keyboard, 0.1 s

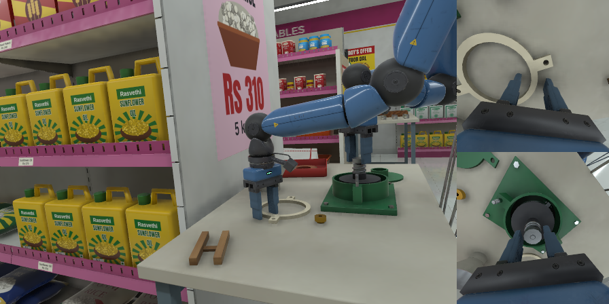R 352 181 891, 0 100 0, 42 0 -91, 43. L 72 286 815, 0 100 0, -81 0 -59, 46. Base. Camera 1140, -1 14 99, 100 9 0

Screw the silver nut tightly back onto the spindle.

R> r1 q12
